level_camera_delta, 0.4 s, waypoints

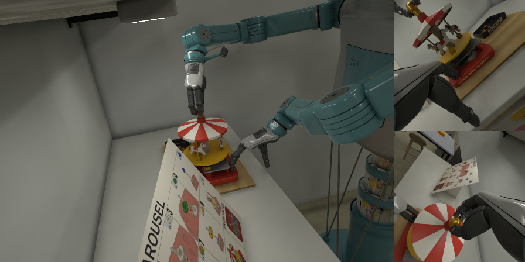R -29 297 761, 0 100 1, -27 1 -96, 19, tips 15 31 124, 24 65 125, 6 65 125. L 112 502 731, -16 99 -3, 97 17 15, 96, tips 15 12 123, 24 -106 124, 6 -106 126. Base. Camera 1338, -6 44 90, 99 13 0

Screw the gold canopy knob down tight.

R500500499499581500485t502510497i499493498m500496498 L501503500500500498499t500499500i500500500m500504500 B500500500
